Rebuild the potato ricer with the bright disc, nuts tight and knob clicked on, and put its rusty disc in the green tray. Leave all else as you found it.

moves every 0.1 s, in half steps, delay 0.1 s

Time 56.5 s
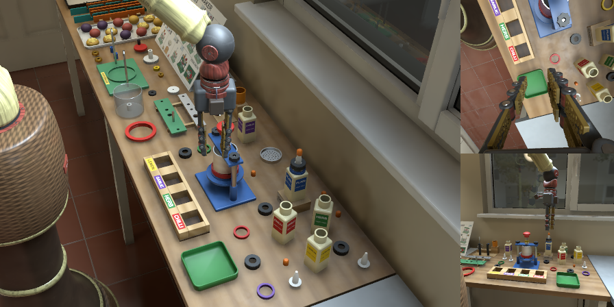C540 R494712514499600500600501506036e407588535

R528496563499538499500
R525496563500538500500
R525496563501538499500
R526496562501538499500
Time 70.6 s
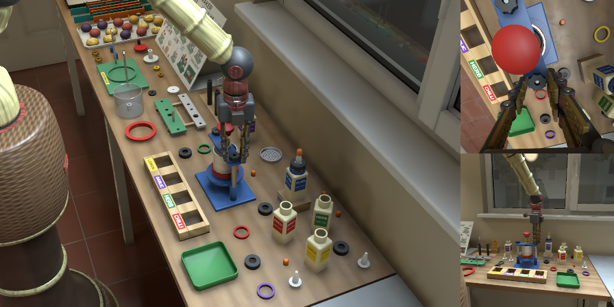C540 R506741539501600500600499492033e423606545

R497498500500600500488
R497498500500564500500
R497496500499526499500
R499496501499508499500
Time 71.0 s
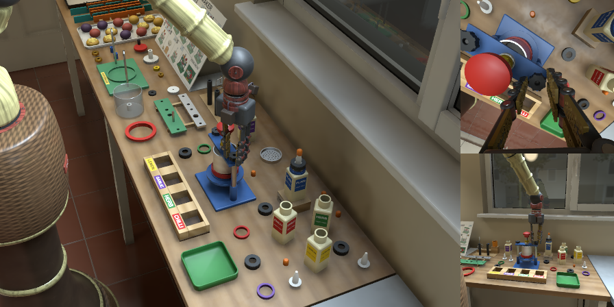C540 R506741539501600499584499445030e423605545

R497496500500496500500
R497496500500456500500
R497496500501412499500
R497496500501392499500
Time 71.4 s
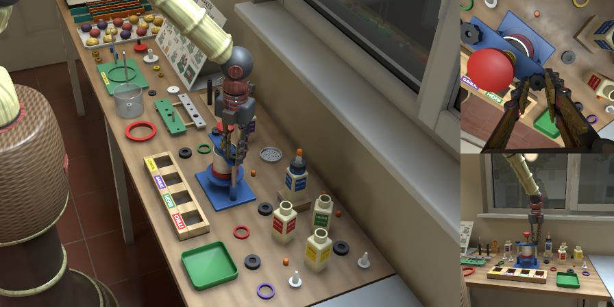C540 R506741539501600500597499475026e423605545

R497496500500390500500
R497496500500390500500
R497496500500390500500
R497496500500390500500
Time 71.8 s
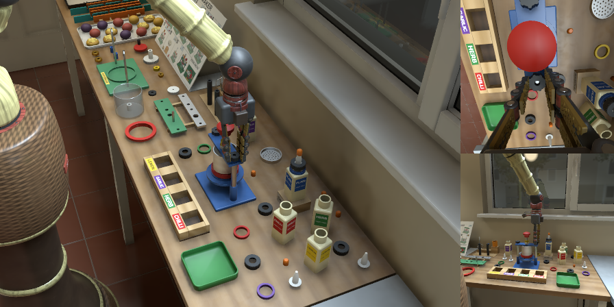C540 R506741539501600500584499555026e423605545

R497496500500396500510
R497496500500436500507
R497496500500488500500
R497496500500544500500
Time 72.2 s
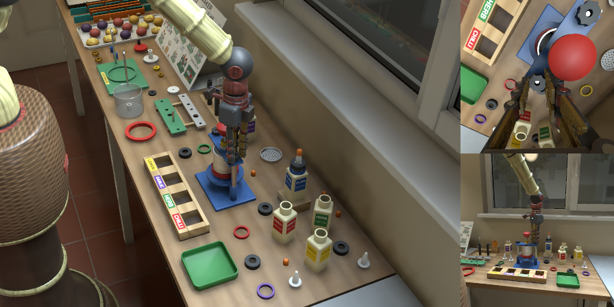C540 R506741539501600500550499587028e423605545

R497496500500586500500
R497496500500606500500
R497498500500608500500
R497498500500606500500
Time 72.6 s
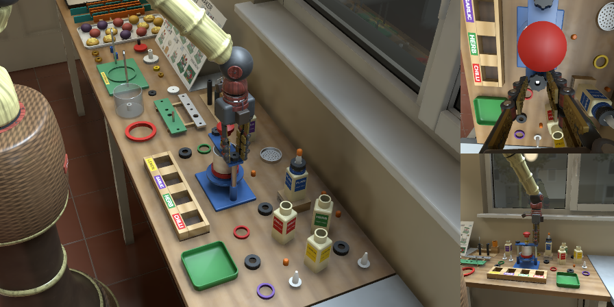C540 R506741539501600500595499532033e423605545

R497496500500606500500
R497496500500608500500
R497496500500600500489
R497496500500566500500
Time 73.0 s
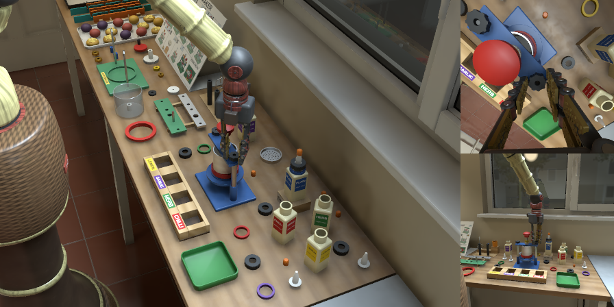C540 R505741539501600500589499455033e423606545

R499496501500528500500
R499496501500508500500
hold
hold
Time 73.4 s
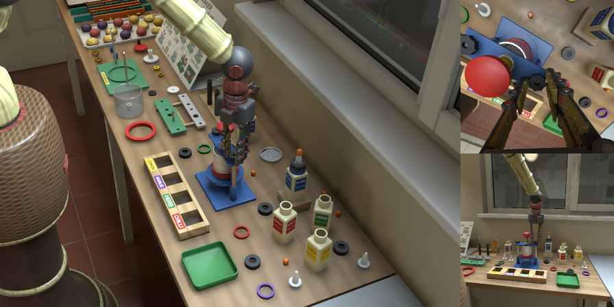C540 R506741540501600500583499444026e423606545

hold
hold
hold
R497498500500454500500
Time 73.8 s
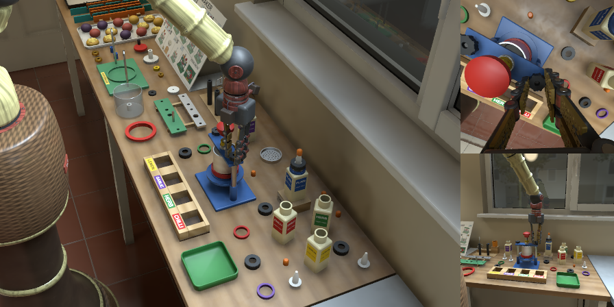C540 R506741540501600500583499444025e423606545

R497498500500408500500
R497498500500390500500
R497498500500390500500
R497498500500390500500
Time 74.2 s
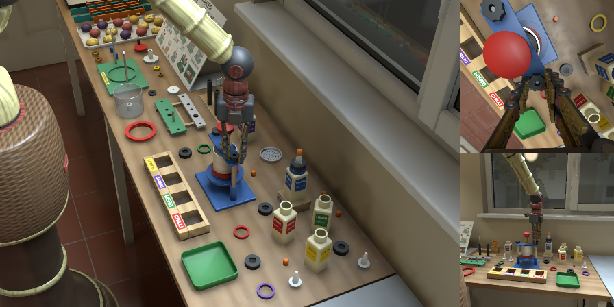C540 R506741540501600500599499516025e423606545

R497498500500390500500
R497498500500390500500
R497498500501396501510
R497498500501436501507
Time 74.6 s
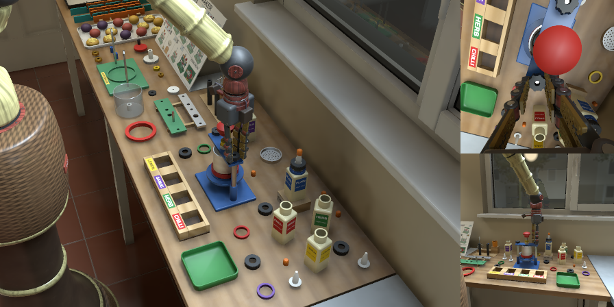C540 R506741540500600500556500583025e423606545

R497498500500488500500
R497498500500544500500
R497498500500586500500
R499496499499606499500
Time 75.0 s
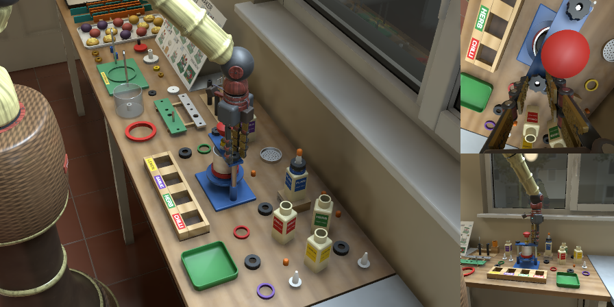C540 R506741540500600500574500567032e423606545

R499494499499608499500
R497494500500606500500
R497496500500606500500
R497498500499608499500
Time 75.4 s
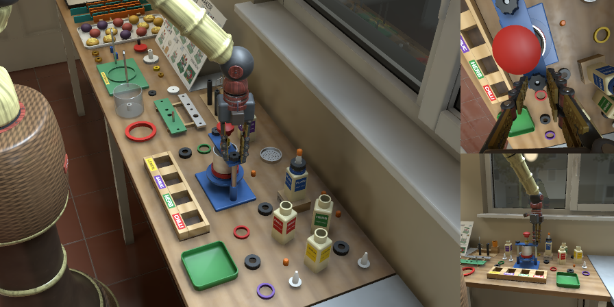C540 R506741539500600500600500492032e423606545

R497496500499600499489
R497496500500564500500
R497496500501526499500
R497496500501508499500
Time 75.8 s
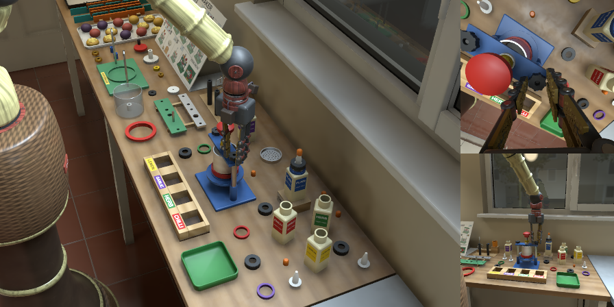C540 R506741539501600500584499445032e423606545

R497496500500496500500
R500496500500456500500
R500496500500412500500
R497496500500394500500
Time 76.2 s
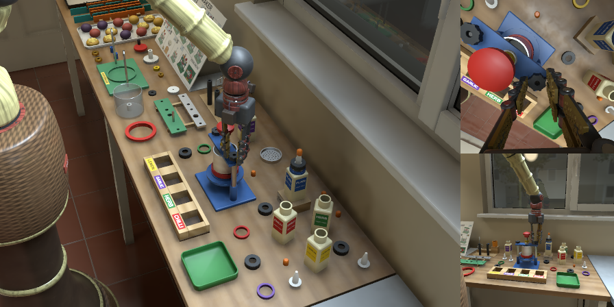C540 R506741539501600500597499475029e423606545

R496496501500390500500
R499496499500390500500
R499496499500390500500
R499496499501390499500
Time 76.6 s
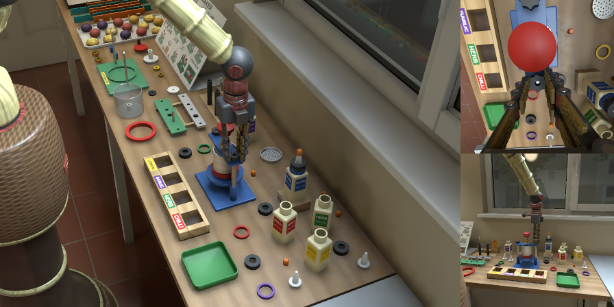C540 R505741539500600500584500555025e423606545

R497496500500396500510
R499496501500436500507
R499496501500488500500
R497496500500546500500
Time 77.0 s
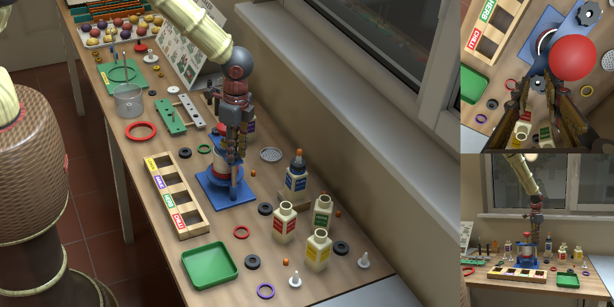C540 R506741539500600500550500587025e423606545

R497496500500588500500
R497498500500604500500
R497498500500606500500
R497496500500606500500
